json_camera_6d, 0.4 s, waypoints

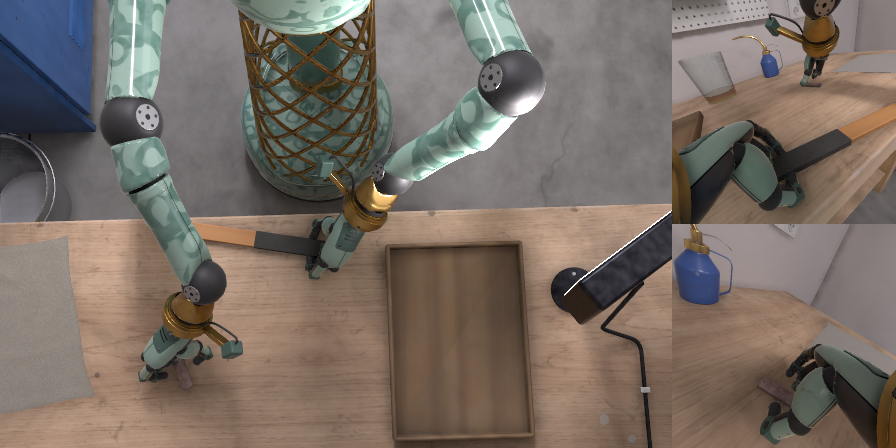R -220 209 1054, 16 51 85, -92 39 -5, 24, tips 13 14 90, 13 65 91, 5 37 62. L -39 37 1096, -51 6 86, 14 -98 15, 12, tips 14 -22 91, 15 -55 92, 6 -38 52. Camera 1087, 0 -16 -99
{"right": {"position": [-0.220, 0.209, 1.054], "rotation": [0.356, 0.769, -0.530, -0.920, 0.389, -0.054], "gripper": 0.024, "thumb": [0.013, 0.014, 0.090], "index": [0.013, 0.065, 0.091], "middle": [0.005, 0.037, 0.062]}, "left": {"position": [-0.039, 0.037, 1.096], "rotation": [-0.849, -0.196, -0.490, 0.141, -0.979, 0.148], "gripper": 0.012, "thumb": [0.014, -0.022, 0.091], "index": [0.015, -0.055, 0.092], "middle": [0.006, -0.038, 0.052]}}

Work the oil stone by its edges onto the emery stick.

{"right": {"position": [-0.224, 0.214, 1.071], "rotation": [0.357, 0.769, -0.531, -0.920, 0.388, -0.056], "gripper": 0.025, "thumb": [0.013, 0.014, 0.090], "index": [0.013, 0.065, 0.091], "middle": [0.006, 0.037, 0.063]}, "left": {"position": [-0.039, 0.036, 1.096], "rotation": [-0.849, -0.196, -0.491, 0.141, -0.979, 0.147], "gripper": 0.000, "thumb": [0.014, -0.026, 0.089], "index": [0.016, -0.049, 0.090], "middle": [0.006, -0.038, 0.052]}}
